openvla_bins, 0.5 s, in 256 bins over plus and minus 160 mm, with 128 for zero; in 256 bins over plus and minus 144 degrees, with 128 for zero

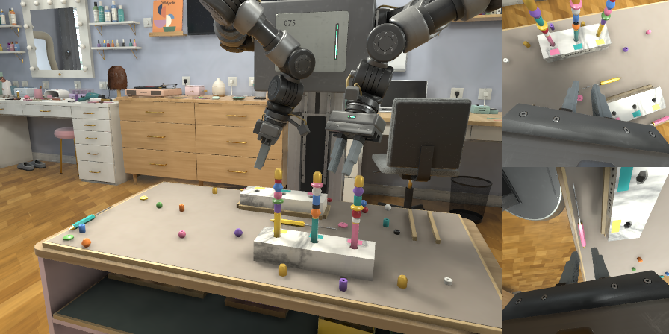R 25 -11 1039, -31 90 31, -21 25 -95, 24. L 187 2 782, -36 92 -12, -69 -18 70, 24. Base. Camera 355, 0 -97 -25

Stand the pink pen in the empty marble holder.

130 157 139 128 133 131 55 83 175 157 126 167 144 55 128 128 128
